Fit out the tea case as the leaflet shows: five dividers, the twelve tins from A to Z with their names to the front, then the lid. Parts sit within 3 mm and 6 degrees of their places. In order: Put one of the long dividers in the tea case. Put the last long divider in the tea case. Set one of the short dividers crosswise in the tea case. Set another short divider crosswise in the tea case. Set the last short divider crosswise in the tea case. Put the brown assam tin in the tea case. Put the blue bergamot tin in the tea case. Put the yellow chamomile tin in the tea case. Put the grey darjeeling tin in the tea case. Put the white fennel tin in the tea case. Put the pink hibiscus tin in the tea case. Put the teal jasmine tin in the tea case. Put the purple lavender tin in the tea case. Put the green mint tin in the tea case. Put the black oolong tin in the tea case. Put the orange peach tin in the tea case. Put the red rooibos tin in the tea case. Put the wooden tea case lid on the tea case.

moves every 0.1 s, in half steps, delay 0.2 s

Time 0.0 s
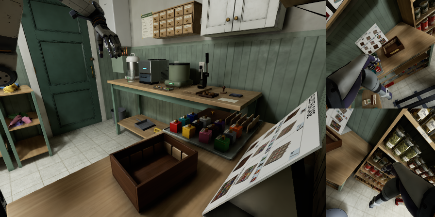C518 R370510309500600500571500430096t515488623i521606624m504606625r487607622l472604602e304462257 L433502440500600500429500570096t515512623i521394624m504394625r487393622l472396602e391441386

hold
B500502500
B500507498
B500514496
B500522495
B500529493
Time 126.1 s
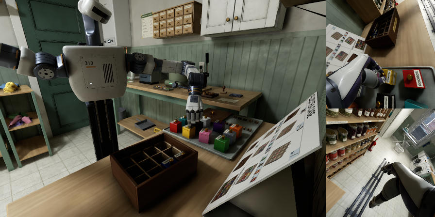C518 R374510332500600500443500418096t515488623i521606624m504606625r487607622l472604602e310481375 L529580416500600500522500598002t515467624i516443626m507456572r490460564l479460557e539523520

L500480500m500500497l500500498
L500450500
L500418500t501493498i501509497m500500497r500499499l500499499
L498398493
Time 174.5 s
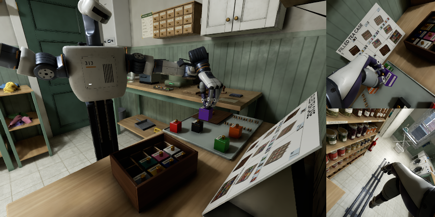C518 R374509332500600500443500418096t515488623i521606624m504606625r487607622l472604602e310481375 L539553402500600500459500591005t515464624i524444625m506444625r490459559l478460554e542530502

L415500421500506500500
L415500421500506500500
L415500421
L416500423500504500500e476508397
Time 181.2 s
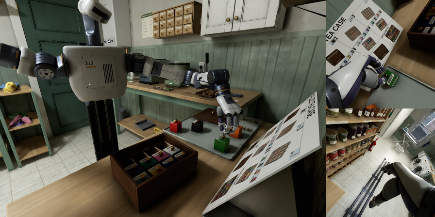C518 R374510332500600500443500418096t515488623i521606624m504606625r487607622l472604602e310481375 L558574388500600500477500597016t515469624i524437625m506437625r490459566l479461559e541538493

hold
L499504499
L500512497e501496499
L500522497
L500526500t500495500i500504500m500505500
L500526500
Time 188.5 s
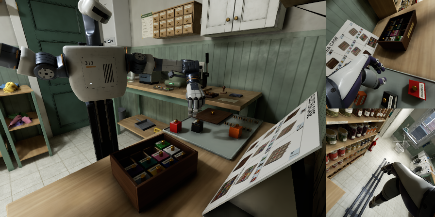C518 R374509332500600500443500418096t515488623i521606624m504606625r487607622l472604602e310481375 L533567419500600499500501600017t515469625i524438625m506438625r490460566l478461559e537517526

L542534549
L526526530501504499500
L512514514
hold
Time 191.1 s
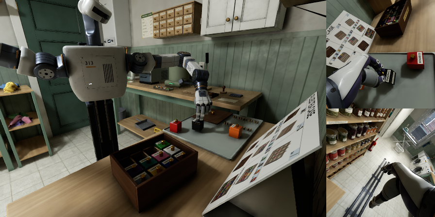C518 R374510332500600500443500418096t515488623i521606624m504606625r487607622l472604602e310481375 L542574430500600500505500600006t515463624i523441625m507443625r490459561l479460555e533507534

L472416468500504500500r500499498
L456444450500504500500m500503499
L440472432501506501500l501500499
L430488420500508500500e537574409
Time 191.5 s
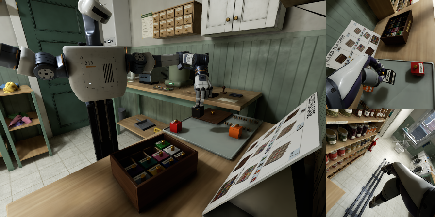C518 R373509332500600500443500418096t515488623i521606624m504606625r487607622l472604602e310481375 L538555426501600500506500600006t515463625i524441625m507443625r490459560l478459554e535511530

L426498413500508500500e533570396
L423500413500508500500e526560386
L422500414500508500500
L424500414500508500500
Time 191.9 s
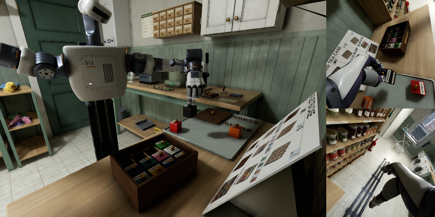C518 R374509332500600500443500418096t515488623i521606624m504606625r487607622l472604602e310480375 L524553410500600500511500599005t515463625i524442625m507443625r490458559l479459554e542526509

L423500413500508500500
L423500413500508500500
L422502414499508499500
L424504414499508499500
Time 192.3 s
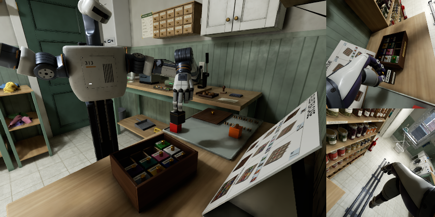C518 R374509332500600500443500418096t515488623i521606624m504606625r487607622l472604602e310481375 L509553393500600501517499599005t515463625i524442625m507443625r490458559l479459554e542534484

L427510420499508501500
L435520427499508501500
L449522443t502494498i499504499
L467518463499504499500
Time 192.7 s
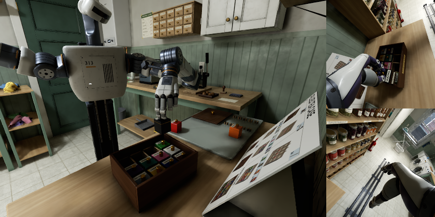C518 R374510332500600500443500418096t515488623i521606624m504606625r487607622l472604602e310481375 L493555376500600500522500597005t515463625i524442625m507443625r490458559l479459554e536538463

L483510481
L491506492
hold
hold
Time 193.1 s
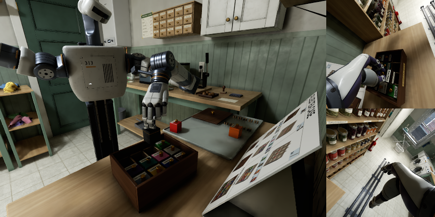C518 R374510332500600500443500418096t515488623i521606624m504606625r487607622l472604602e310481375 L487558368501600500525500597005t516463624i524441625m507444625r490458559l479459554e533540457

hold
hold
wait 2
L501506501500498503500
L503514503500498506500
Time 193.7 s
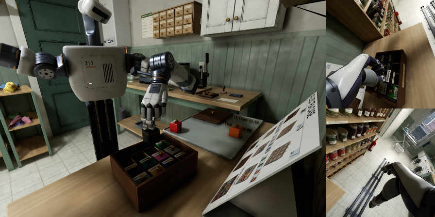C518 R374510332500600500443500418096t515488623i521606624m504606625r487607622l472604602e310481375 L487558368501600500525500597005t516463624i524441625m507444625r490458559l479459554e533540457

L503528503502498507500t500495498m499502499
L503542503500498506500
L501556501e500520520
L500562500
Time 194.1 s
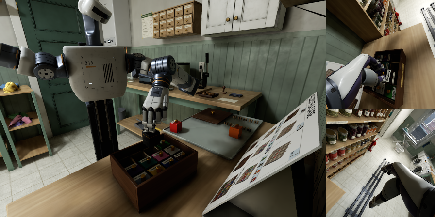C518 R374509332500600500443500418096t515488623i521606624m504606625r487607622l472604602e310481375 L487563369497600500523501597005t515463624i524442625m506444625r490458559l479459554e533543460

L500558500
L500552500
L500536500
L500522500
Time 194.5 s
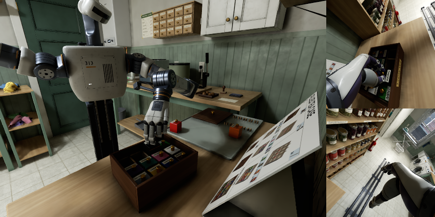C518 R374510332500600500443500418096t515488623i521606624m504606625r487607622l472604602e310481375 L487575369496600500523501597005t515463624i524442625m506444625r490458559l479459554e533547463

L500510500
hold
L500500500
Lm500501500
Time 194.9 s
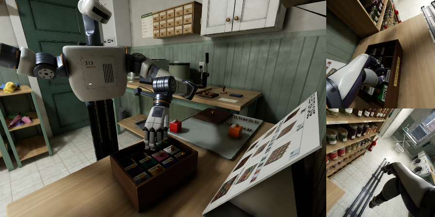C518 R374510332500600500443500418096t515488623i521606624m504606625r487607622l472604602e310481375 L487578369496600500523501597005t515463624i524442625m506444625r490458559l479459554e532549464

hold
Lt500497499i499502499
L500498500t500499500i500501500m500500499
Lt500502500i500498500m500498500
L500496500t500502500i500498500m500497500
L500484500m500498500
L500466500i500499500
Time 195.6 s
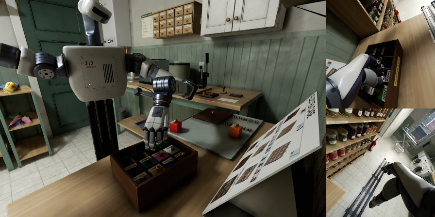C518 R374510332500600500443500418096t515488623i521606624m504606625r487607622l472604602e310481375 L487578369496600500523501597009t515465624i524440625m506442625r490458559l479459554e532549464

L509450505m500499500r500500501l500500501
L523442511500498500500t500501500r500501503l500501502
L546452522500496500500t500504500i500498500m500496500r500502503l500501504
L569474532500496500500r500502503l500501504
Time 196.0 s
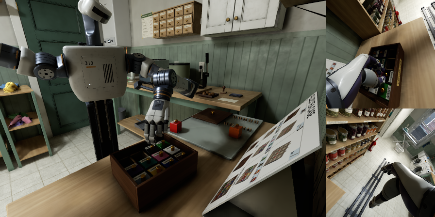C518 R373510332500600500443500418096t515488623i521606624m504606625r487607622l472604602e310481375 L489569370496600500523501597010t515465624i524439625m506441625r490459560l478460555e534545463

L587492542501494499500r500501503l501501503
L599500547501494499500m501499501l500500502
L602502550500494500500r500500502
L606500551500494500500r500499501l500500501
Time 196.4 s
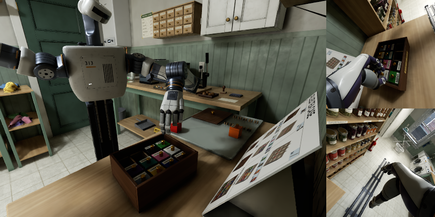C518 R374510332500600500443500418096t515488623i521606624m504606625r487607622l472604602e310481375 L505566377497600500519501598017t515469624i524437625m506437625r490461564l479461559e539541475

L606500551501492499500r500499501
L606500551501492499500
L604500550501492499500e507472565
L603500548500494500500
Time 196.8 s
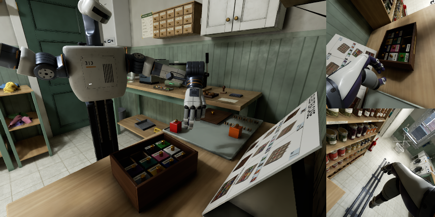C518 R374509332500600500443500418096t515488623i521606624m504606625r487607622l472604602e310481375 L526566388498600500514500599017t515469624i524437625m507437626r490460566l478461560e541537490

L604500550500494497500
L604502550500494497500
L604500550501492499500
L604500550500492500500
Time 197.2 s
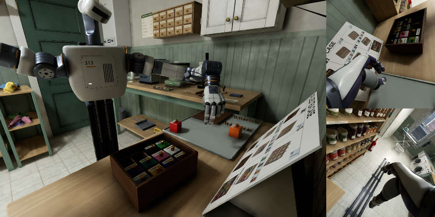C518 R374510332500600500443500418096t515488623i521606624m504606625r487607622l472604602e310481375 L548566398499600500510500600017t515469624i524437625m507437626r490460566l478461560e542533501

L603504551501494499500
L603510551500494497500
L597520546501494499500
L590534542501494499500
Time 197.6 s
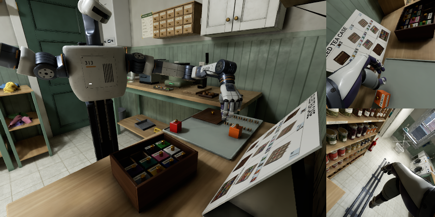C518 R374510332500600500443500418096t515488623i521606624m504606625r487607622l472604602e310481375 L569567408499600500505500600017t515469624i524437625m507437626r490460566l478461560e542530506

L570540534501494499500
L547534523
L527518512
L510508504
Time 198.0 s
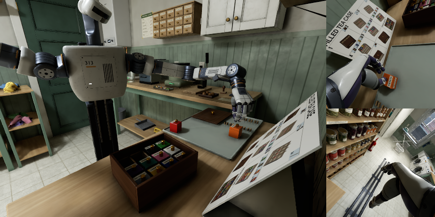C518 R374510332500600500443500418096t515488623i521606624m504606625r487607622l472604602e310481375 L583573415499600500501500600017t515469624i524437625m507437626r490460566l478461560e541532506

hold
hold
L500500500
hold
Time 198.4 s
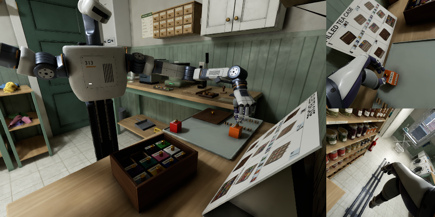C518 R374510332500600500443500418096t515488623i521606624m504606625r487607622l472604602e310481375 L585574415500600500501500600017t515469624i524437625m507437626r490460566l478461560e541532505

hold
L500506500
L499512499
L499522499e500498503
L499528499t500496500i500505500m500506500
L500526500
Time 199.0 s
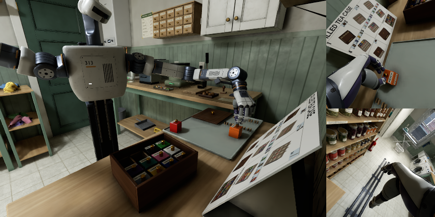C518 R374510332500600500443500418096t515488623i521606624m504606625r487607622l472604602e310481375 L584577415500600500501500600017t515469624i524437625m507437626r490460566l478461560e541532506

L500518500t500496500i500506500m500506500
L500510500t500496500i500506499m500506499
Lt500496500i500506499m500501499
Lt501497499i499502499m499502499l501500499
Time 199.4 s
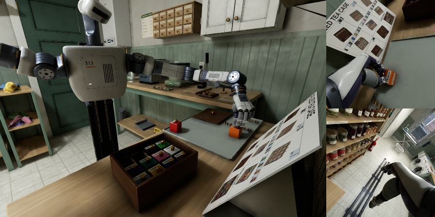C518 R374509332500600500443500418096t515488623i521606624m504606625r487607622l472604602e310481375 L585580415500600500501500600007t515466624i524443626m507444626r490460566l478461560e541533506

Lt501494498m499502499r500500497l501500497
Lt501496498
Lm500501500r500500497
Lt501497499r500499498l500499498
L500492500r500499498
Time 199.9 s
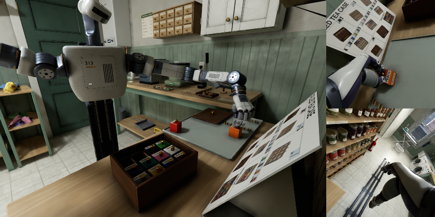C518 R374509332500600500443500418096t515488623i521606624m504606625r487607622l472604602e310481375 L584581415500600500501500600006t515465624i524443625m506445625r490460563l479461557e541533506

L500476500
L500448500
L500418500
L493400496
